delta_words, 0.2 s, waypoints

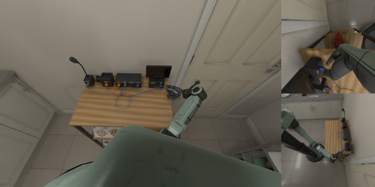R 215 674 560, -70 12 71, 11 99 -6, 7, tips 19 38 148, 21 76 150, 8 53 82, -14 48 75. Base. Head -71 53. Camera 1605, 0 80 60, 100 0 0

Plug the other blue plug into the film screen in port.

R right 2 up 20 near 27 tipaway 6 ccw 13 tipright 25 open 6t500494500i498505500m500498506r500500505 B500500500
